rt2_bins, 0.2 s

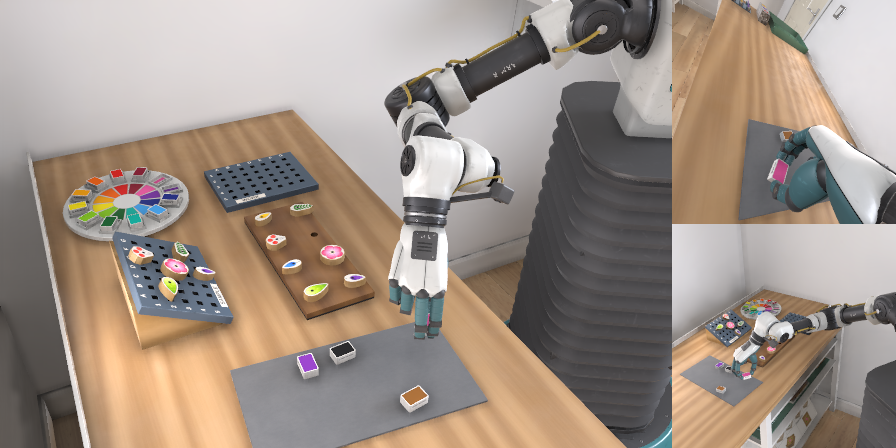R 483 -442 61, 0 0 -100, 100 -3 0, 27, tips 15 27 124, 23 69 125, 7 69 125, -10 40 60, -21 39 55. Base. Camera 1154 -503 703, -81 -8 -58, -11 99 1

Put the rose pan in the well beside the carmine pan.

0 130 106 149 128 128 131 221 128 128 128 128 128 128 128 128 128 128 129 127 128 128 127 128 128 128
